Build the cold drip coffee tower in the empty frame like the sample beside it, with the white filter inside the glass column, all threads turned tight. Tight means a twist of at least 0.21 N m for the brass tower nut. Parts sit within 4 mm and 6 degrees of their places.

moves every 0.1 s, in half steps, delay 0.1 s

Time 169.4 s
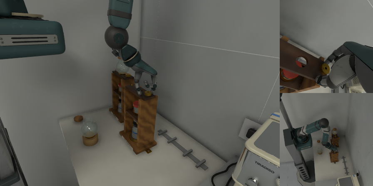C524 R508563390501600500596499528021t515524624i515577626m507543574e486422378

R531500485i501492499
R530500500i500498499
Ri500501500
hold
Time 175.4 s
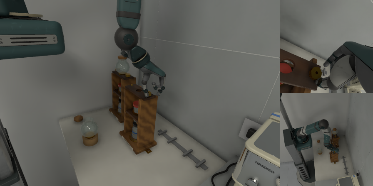C524 R515563391500600500596500529021t510520624i515570625m507543574e485422380

R498500543500490500500t507505500
R490500522t507508500
R477498492501498498500t504511499
R480500476494492495500t502508499
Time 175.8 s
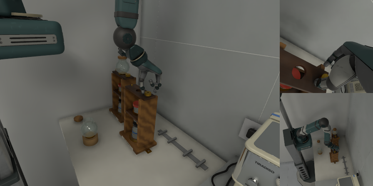C524 R512563397500600500594500534020t516522625i515570625m507543574e484422382

R493500477485482493500t499501500
R501502487482474492500t498498500
R502502496480470491500
R497502501481468489500
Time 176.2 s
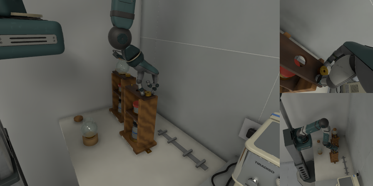C524 R511563393506599490589500546017t516525624i515570625m507543574e485423382

R495500502482468487500
R495500502482470487500
R497500503482470486500
R497502503481470483500
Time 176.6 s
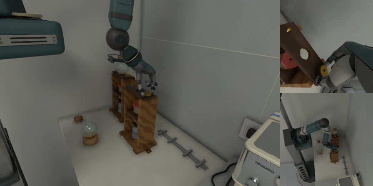C524 R510563393518596479576500565018t515524624i515570625m507543574e485424384

R497502503483472484500
R497502503490482489500
R497500501
hold
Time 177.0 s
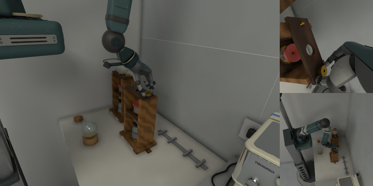C524 R510564393531591474564500577018t515524624i515570625m507543574e486426385

R500500500500500500500
Rt499504500i500496500
hold
R500500500502502501500t500504500i500496500
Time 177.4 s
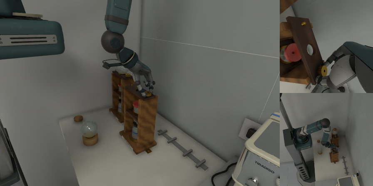C524 R510564393531591474564500577014t515526624i515568625m507543574e486426386

R503500499508512508500t500504500i500496500
R505500498513524515500t501500500i500499500
R505498498519530517500t501505499i501494499m500500499
R503498497517530516500t501511497i502489497m500500497
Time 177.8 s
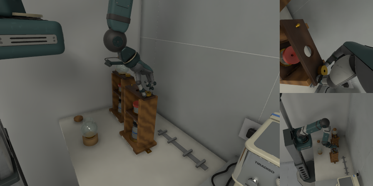C524 R510564393520595478574500567013t515527624i515566625m507543574e485424384

R503498499511518509500t501515496i502485496
R501500498505508504500t502514496m500500497
Rt503516496i502485496m500500497
R500500500500500500500m500500497
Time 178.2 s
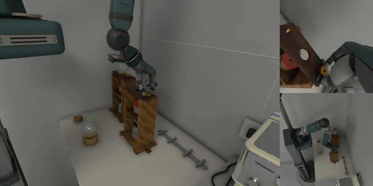C524 R511564393514597482580500560011t514528624i515565625m507543571e485423383

R501500498500502500500t504519494i503482494m500500497
R501498498506512505500t505531488i505471487m500500497
R502498496515524511500t506538483i506464482m500500497
R502498495519532511500m500500497
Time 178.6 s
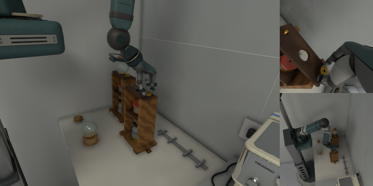C524 R511564393509598485584500554010t513529624i515564625m507543567e485423382

R502498495519534511500t508539482i507464482m500500497
R502498495520532509500i506464481m500501498
R502498495520532509500m500501498
R501500494521532507500
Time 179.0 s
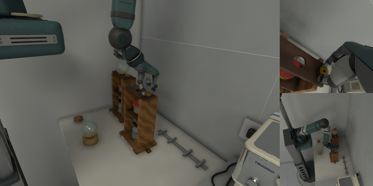C524 R511564393500600499595500532010t512529624i516564625m507544564e485423381

R501500494522532505500
R501500492523532503500
R501500492523532503500t512538482
R500500491523532503500
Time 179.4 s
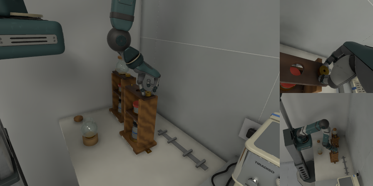C524 R511564393499599515600500510010t510530624i517564625m507544563e487424379

R499500493523532502500
R499500493524530500500
R497500492523530497500t514538482
R497502492526530496500
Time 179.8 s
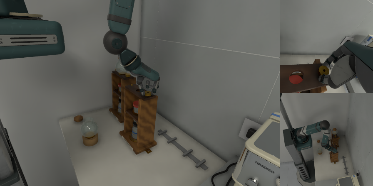C524 R511563392503595531599500488010t510530623i517564625m507544563e489427379

R497502492527530494500
R497502492527530493500
R497504492528528491500
R499504493518518493500t518537482
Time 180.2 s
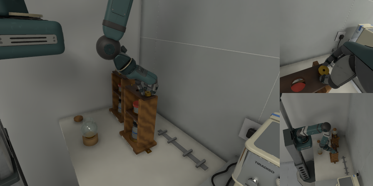C524 R510563392515587547595500468009t509531623i517565625m507544563e493433379

hold
R502502501
hold
Rt514528489i504471488
Rt505510497i501490497
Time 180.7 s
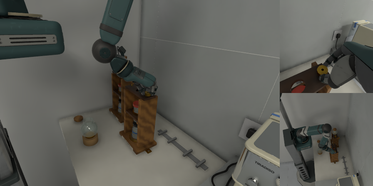C524 R510563391518585549594500466009t510531623i516565625m507544563e494435379

R502500501t500499500i501501500
Rt500497500i501503500
R504496502t500495500i501504500
R502484501500500500500t504489501i500508500m500499505
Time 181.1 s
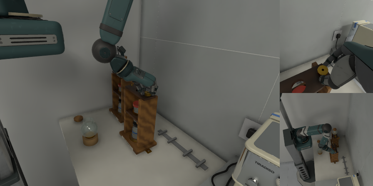C524 R510563392518585549594500465014t509528623i516569626m507544563e494434379

R503474499t506489501i499506500m500500506
R503472499t506493501i499502500m499501507
R502478501t503499501m499500506
R501490503498498499500m500499505
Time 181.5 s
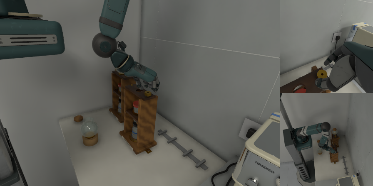C524 R511558392518585549594500465026t515519624i516574626m506544570e490428378

Rm500500502
R502500501m500500502
hold
R502498501
R507496510497496503500
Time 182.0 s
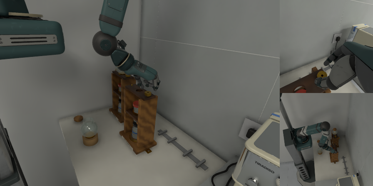C524 R511558392518586548594500466023t515520625i516573626m506544574e490428378

R512494516494492504500
R512494523489486504500
R507494527486480502500
R501494531482474501500
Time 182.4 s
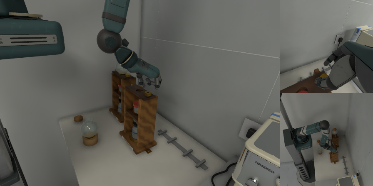C524 R513557395512589545596500473023t515520625i516573626m506544574e486423379

R496494533479470502500
R492496534479468502500
R492494534479468502500
R490494533479468502500
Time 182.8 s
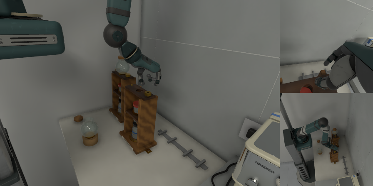C524 R512556401504594535600499492023t515520625i516573626m506544574e483420382

R491494531480466500500
R486496531480466500500
R486496531480466500500
R486496531480466500500
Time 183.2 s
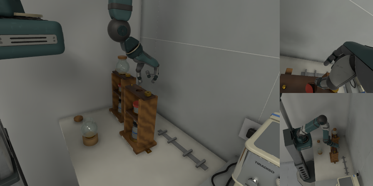C524 R509555407497598519598500519023t515520625i516573626m506544574e477416386

R489496530481466498500
R488496532483466499500
R486496531483466499500
R486496531483466499500
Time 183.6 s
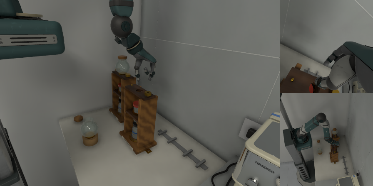C524 R507554413495600504591503542023t515520625i516573626m506544574e473414389

R486496531483466499500
R484498530483466499500
R484498530483466499500
R484498530483466499500
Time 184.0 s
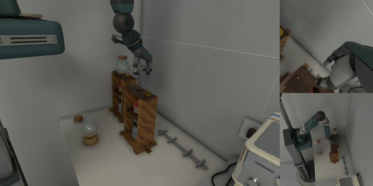C524 R504554418497599490578508562023t515520625i516573626m506544574e469413392

R487496529483466499500
R486496531484466497500
R484496530486466498500
R486498527486468498500
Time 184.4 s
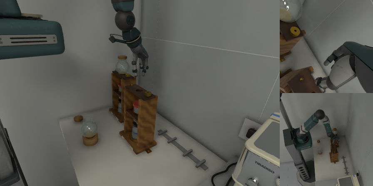C524 R502553423502598480563515576023t515520625i516573626m506544574e467412395

R487498525487472499500
R490498517492478499500
R494498513495486498500
R497500507
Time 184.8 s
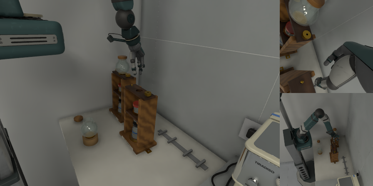C524 R499553427509596472545522587023t515520625i516573626m506544574e464412397

R498500504500498500500
hold
hold
Rt501509500i505508500m500494502
Rt501518500i505521500m500499507
